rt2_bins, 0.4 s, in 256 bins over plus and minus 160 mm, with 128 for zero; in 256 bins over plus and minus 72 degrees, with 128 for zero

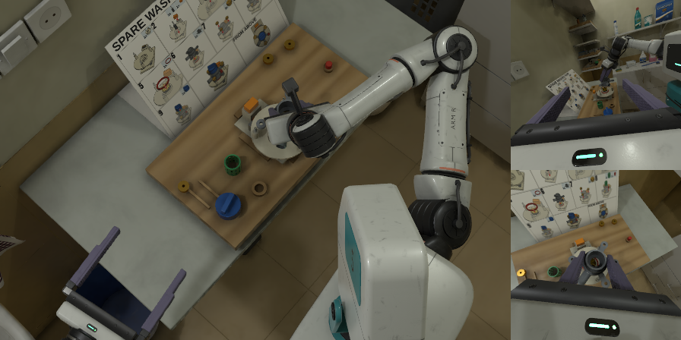R 426 -318 192, 46 -38 -80, -64 -77 1, 52. L 432 108 328, 7 -100 -7, -99 -6 -9, 128. Camera 90 216 1493, 22 -28 -93, -81 -58 -2

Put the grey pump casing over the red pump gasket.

0 127 131 126 128 127 126 171 128 128 128 128 128 128 0
